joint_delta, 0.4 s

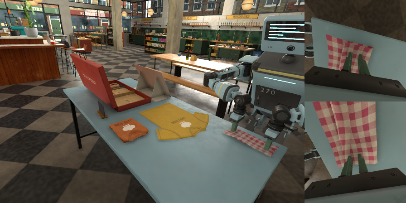R joints 109 25 -93 100 78 -84 -15, 486 -77 22, 1 0 -100, 100 0 1, 17. L joints 114 29 -98 98 -97 80 -20, 507 120 24, 0 1 -100, 100 1 0, 18. Torso joints 360. Base. Camera 1462 234 588, -59 -69 -41, -77 64 4

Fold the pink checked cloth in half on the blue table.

R497500499498497503499500 L497499499498497497499500
